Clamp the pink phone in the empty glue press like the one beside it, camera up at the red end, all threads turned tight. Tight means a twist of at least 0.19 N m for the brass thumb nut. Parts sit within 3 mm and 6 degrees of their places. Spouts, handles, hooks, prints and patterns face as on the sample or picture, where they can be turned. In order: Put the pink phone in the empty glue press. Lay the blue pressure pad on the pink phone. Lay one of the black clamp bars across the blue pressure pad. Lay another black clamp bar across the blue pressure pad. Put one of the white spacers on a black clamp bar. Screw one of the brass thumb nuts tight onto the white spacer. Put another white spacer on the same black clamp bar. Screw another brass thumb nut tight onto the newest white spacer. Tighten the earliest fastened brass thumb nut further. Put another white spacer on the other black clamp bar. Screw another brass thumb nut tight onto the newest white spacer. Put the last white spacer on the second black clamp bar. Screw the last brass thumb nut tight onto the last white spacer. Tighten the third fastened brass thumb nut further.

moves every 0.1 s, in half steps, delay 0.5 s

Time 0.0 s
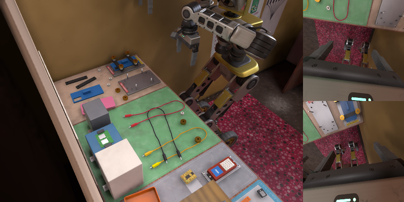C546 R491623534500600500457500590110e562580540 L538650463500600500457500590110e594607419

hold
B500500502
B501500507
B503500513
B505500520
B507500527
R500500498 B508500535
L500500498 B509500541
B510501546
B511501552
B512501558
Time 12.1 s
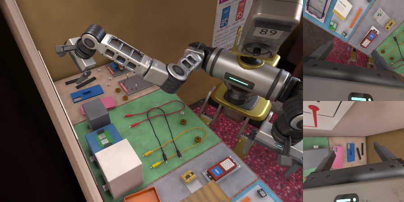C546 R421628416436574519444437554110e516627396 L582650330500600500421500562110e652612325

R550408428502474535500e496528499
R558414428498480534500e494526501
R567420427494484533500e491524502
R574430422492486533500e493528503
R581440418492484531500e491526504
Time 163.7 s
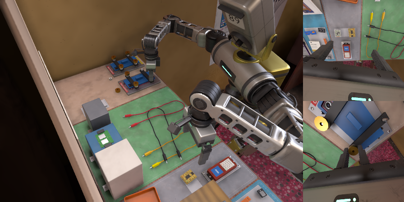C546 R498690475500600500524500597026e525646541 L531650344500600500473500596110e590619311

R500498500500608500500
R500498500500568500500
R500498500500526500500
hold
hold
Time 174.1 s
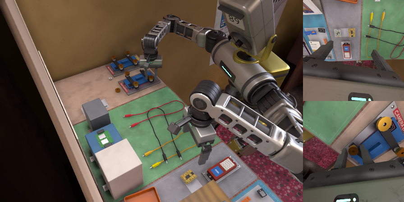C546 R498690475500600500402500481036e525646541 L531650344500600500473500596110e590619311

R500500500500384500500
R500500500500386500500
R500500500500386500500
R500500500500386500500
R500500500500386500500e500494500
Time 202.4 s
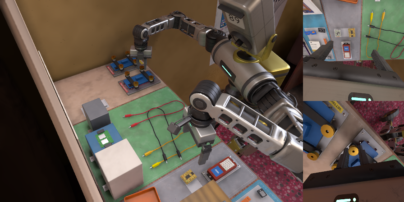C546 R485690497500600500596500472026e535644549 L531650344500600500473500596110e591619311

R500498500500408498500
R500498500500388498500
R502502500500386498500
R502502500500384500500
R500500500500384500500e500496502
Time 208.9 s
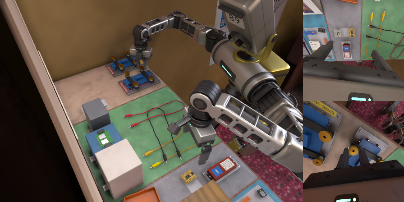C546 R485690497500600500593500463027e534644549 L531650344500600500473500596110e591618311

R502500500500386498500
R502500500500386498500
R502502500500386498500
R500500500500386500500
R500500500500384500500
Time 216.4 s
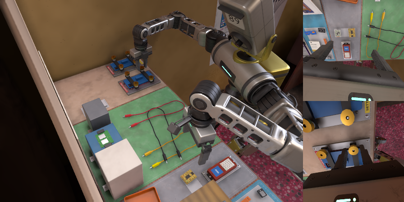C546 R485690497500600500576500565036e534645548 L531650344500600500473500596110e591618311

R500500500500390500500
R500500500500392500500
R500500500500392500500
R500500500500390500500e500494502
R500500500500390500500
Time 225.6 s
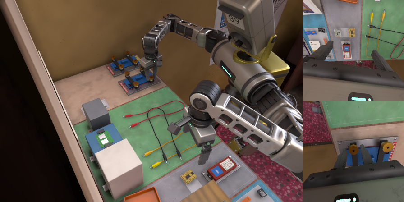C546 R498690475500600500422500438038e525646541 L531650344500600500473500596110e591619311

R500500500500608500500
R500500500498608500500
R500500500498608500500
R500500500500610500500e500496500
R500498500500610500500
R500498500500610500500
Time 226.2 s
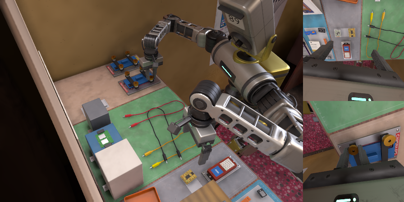C546 R498690475500600500404500474027e525646541 L531650344500600500473500596110e591619311

R500498500500608500500
R500498500500608500500
R500498500500610500500e501492504
R500498500500610500500
R500498500500610500500
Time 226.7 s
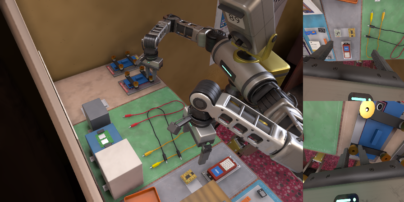C546 R498690475500600500425500566027e525646541 L531650344500600500473500596110e591618311

R500498500500604502500
R500498500500580502500
R500498500500550502500
R500498500500524500500
hold
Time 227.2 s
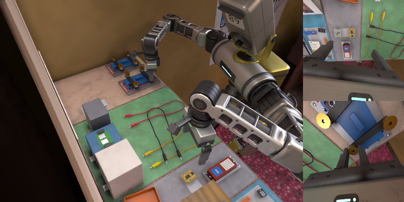C546 R498690475500600500514500599027e525645541 L531650344500600500473500596110e591619311

R500498500500504500500
hold
R500498500500508500500
R500498500500532500500
R500498500500558500500
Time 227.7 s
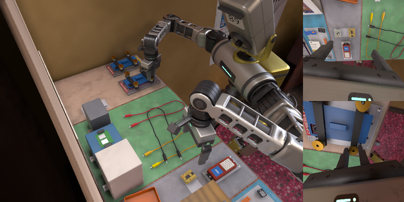C546 R498690475500600500560500580027e525645541 L531650344500600500473500596110e591619311

R500498500500558502500
R500498500500544500500
R500498500498526500500
hold
hold
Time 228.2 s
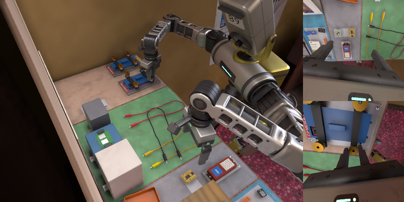C546 R498690475500600500571500571027e525646541 L531650344500600500473500596110e591619311

hold
hold
hold
R500496502
hold
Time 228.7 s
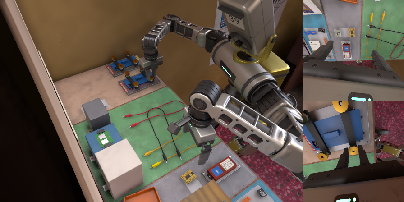C546 R498690475501600500586500551026e525646541 L531650344500600500473500596110e591619311

hold
R500496502502534500500
R500496502502560500500e500490502
R500496500500560500500
R500496500500542500500
R500496498500524500500
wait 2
R500496500500504502513
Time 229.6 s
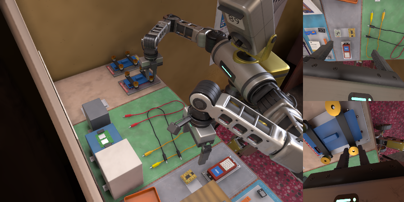C546 R498690475500600500595500532026e525645541 L531650344500600500473500596110e591619311

hold
R500498500500504500500
hold
R500498500
R502482500
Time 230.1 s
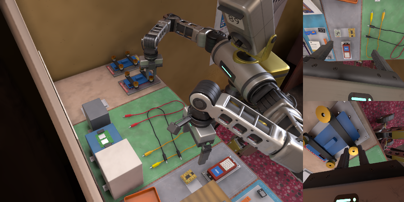C546 R498690475500600500599500514025e526645541 L531650344500600500473500596110e591619311

R502462498500498500500
R509434496500486500500
R516412493500474500500
R533410486500466500500e488460486
R553418476500464500500e492448488
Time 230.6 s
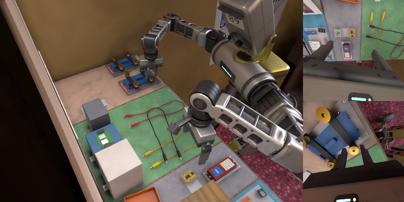C546 R498689475500600500599500513038e525645541 L531650344500600500473500596110e591619311

R569430468500466500500e497434485
R573442467500466498500e497436481
R564454471500472498500e499444482
R551466477500478500500e499458484
R531482488500488500500
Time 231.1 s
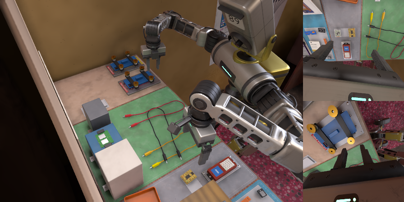C546 R503670473500600500595500532038e523635538 L531650344500600500473500596110e591618311

hold
hold
hold
hold
hold
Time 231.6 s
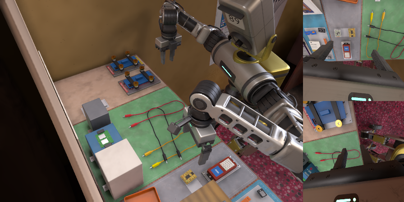C546 R520656466499600500584501555038e523623535 L531650344500600500473500596110e591619311

R498500498
R498502498
hold
hold
hold
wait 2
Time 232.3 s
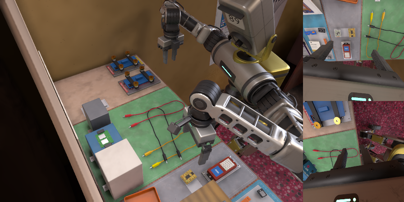C546 R520656466500600500584500555038e523623534 L531650344500600500473500596110e591619311

hold
hold
hold
hold
hold
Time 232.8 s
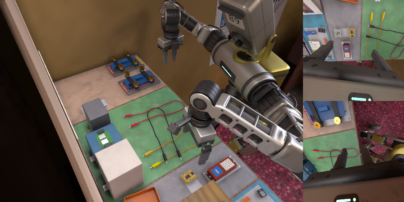C546 R520657465500600500584500555038e523623534 L531650344500600500473500596110e591619311

hold
hold
hold
hold
hold
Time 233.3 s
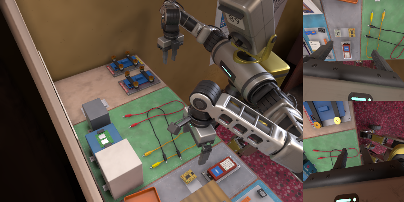C546 R520657465500600500584500555038e523623534 L531650344500600500473500596110e591619311

done
